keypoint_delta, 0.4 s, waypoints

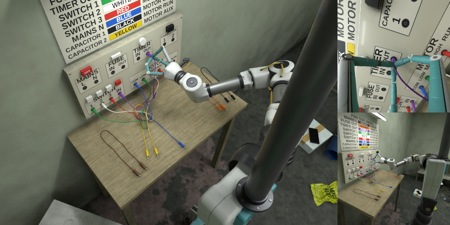R -85 783 932, -67 4 74, -14 97 -18, 2, tips 0 -5 166, 7 5 166, -8 5 166. Base. Camera 1036, 1 80 60, 100 -1 0

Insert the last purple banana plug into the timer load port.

R499502503504484504499517497t500486501i510505501m491505501 B500500500
